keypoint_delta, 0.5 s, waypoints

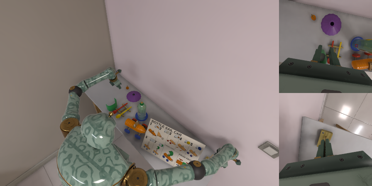R 542 1148 328, -1 100 -1, -27 -2 -96, 3. L -187 1007 926, 22 96 18, 63 0 -77, 24. Base. Camera 1230, 0 76 65, 100 0 0

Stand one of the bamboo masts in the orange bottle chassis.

R500490502498499496501499505 L501500501499501499499501499 B500500500
